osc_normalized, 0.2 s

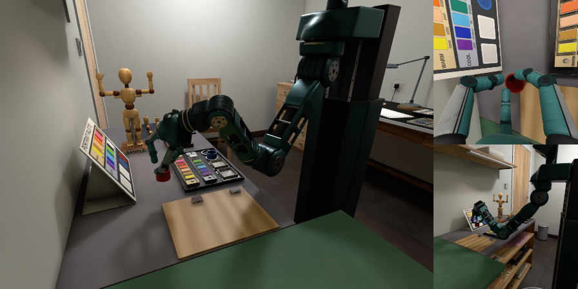R 614 -96 921, 36 -39 -85, -57 63 -53, 28, tips 0 -12 147, 23 13 153, -24 14 153. Base. Camera 795 501 1215, -50 -78 -37, -84 54 -1

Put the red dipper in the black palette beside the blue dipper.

[-0.233, -0.179, 0.006, -0.008, 0.005, -0.173, 0.82, 0.000, 0.000, 0.000, 0.000, 0.000, 0.000, 0.000, 0.000, 0.000, 0.000, 0.000, 0.000]
